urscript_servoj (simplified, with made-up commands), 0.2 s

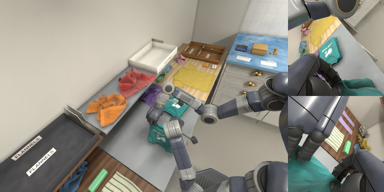R joints -13 51 -2 69 35 -98 -67, 560 20 238, 17 0 -99, 0 100 0, 3, tips 16 43 122, 21 60 125, 4 61 125, -13 56 122, -27 58 109. L joints 17 37 -40 105 54 -99 -46, 427 20 237, 17 0 -99, 0 100 0, 0, tips 16 -44 122, 20 -58 125, 4 -59 125, -13 -55 122, -27 -56 109. Torso joints 666. Base. Camera 299 446 978, 43 -56 -71, -84 -54 -8
right: servoj([-0.2338, 0.8857, -0.0282, 1.2027, 0.6056, -1.7084, -1.1681])
right: rq_move(248)
right: set_thumb([0.016, 0.043, 0.122])
right: set_index([0.021, 0.060, 0.125])
right: set_middle([0.004, 0.061, 0.125])
right: set_ring([-0.013, 0.056, 0.122])
right: set_little([-0.027, 0.058, 0.109])
left: servoj([0.3034, 0.6464, -0.6985, 1.8262, 0.9423, -1.7221, -0.7984])
left: rq_move(255)
left: set_thumb([0.016, -0.044, 0.122])
left: set_index([0.020, -0.058, 0.125])
left: set_middle([0.004, -0.059, 0.125])
left: set_ring([-0.013, -0.055, 0.122])
left: set_little([-0.027, -0.056, 0.109])
set_torso([0.666])
set_base([0.000, 0.000, 0.0000])

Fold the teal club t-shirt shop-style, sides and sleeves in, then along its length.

right: servoj([-0.2301, 0.8856, -0.0263, 1.2008, 0.6078, -1.7092, -1.1724])
right: rq_move(255)
right: set_thumb([0.017, 0.055, 0.117])
right: set_index([0.020, 0.050, 0.121])
right: set_middle([0.005, 0.056, 0.123])
left: servoj([0.2977, 0.6502, -0.6999, 1.8212, 0.9402, -1.7193, -0.7950])
left: set_thumb([0.018, -0.056, 0.117])
left: set_index([0.020, -0.049, 0.122])
left: set_middle([0.005, -0.055, 0.123])
left: set_ring([-0.013, -0.054, 0.122])
set_base([0.002, -0.007, -0.0002])
